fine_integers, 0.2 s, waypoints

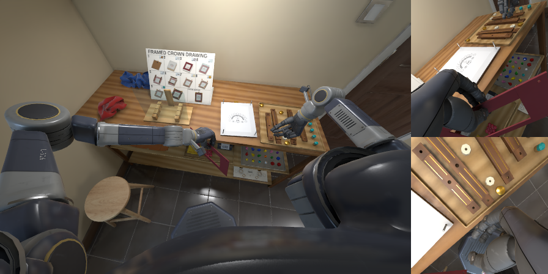R 398 -431 928, 15 75 -64, -13 -63 -77, 21, tips 15 28 125, 24 65 126, 6 65 125, -10 40 66, -21 39 60. L 407 -110 895, -8 -21 -97, -55 83 -13, 0, tips 16 -40 123, 23 -53 125, 6 -54 124, -10 -43 56, -22 -42 51. Base. Head -13 57. Camera 101 -18 1472, 52 -12 -84, -22 -97 0
39826,-43068,92770,-22567,2250,-975,2105,1465,2848,12481,2397,6451,12562,580,6454,12515,-972,4038,6623,-2143,3883,5955,40698,-11041,89490,8484,-28662,2659,0,1588,-3995,12315,2312,-5284,12462,567,-5443,12394,-1039,-4271,5590,-2177,-4165,5052,0,0,0,-2266,9997

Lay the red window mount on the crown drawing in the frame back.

39846,-43041,92716,-22654,2207,-1013,2100,1383,2845,12385,2435,6396,12614,577,6455,12560,-984,4035,6564,-2140,3907,5955,41477,-12217,89639,6028,-29247,2876,57,1797,-5090,11917,2216,-4659,12229,545,-5020,12188,-1059,-4298,5578,-2103,-4085,5112,46,-22,0,-2251,9988
